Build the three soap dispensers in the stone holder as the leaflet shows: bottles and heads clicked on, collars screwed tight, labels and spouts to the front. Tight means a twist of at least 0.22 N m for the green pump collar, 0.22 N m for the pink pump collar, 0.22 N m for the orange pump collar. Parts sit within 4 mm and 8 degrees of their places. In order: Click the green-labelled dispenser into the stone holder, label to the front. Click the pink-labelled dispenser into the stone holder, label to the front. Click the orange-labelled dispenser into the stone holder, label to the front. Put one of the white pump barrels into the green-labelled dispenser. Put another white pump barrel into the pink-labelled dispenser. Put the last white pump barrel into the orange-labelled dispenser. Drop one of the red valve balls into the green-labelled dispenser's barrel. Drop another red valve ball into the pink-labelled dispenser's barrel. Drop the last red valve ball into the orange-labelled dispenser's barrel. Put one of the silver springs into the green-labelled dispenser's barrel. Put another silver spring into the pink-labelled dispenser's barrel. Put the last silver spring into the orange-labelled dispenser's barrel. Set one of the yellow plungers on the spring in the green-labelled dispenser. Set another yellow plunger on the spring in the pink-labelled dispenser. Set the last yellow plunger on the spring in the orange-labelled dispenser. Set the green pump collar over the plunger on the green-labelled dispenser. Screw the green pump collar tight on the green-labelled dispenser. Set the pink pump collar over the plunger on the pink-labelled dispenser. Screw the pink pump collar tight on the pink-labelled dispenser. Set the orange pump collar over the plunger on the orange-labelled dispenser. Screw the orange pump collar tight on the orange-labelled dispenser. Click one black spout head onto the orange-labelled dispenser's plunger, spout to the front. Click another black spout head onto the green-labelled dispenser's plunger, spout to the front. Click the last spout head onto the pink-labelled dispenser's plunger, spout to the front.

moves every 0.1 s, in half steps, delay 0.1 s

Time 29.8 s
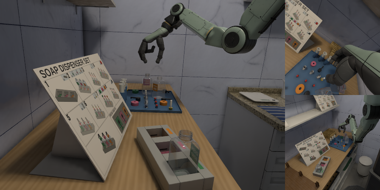C517 R512526515500600499400500499042t520525648i531587650m508586650r486548580e590497455

R492492593501492501500
R493492583501492501500
R494494575501492501500
R495498562503494500500
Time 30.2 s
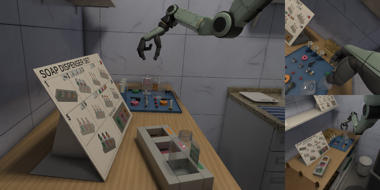C517 R510525536500600499400500492042t520525648i531587650m508586650r486548580e585482472

R494502552503496500500
R493506548501496501500
R496516537501496501500
R499532520
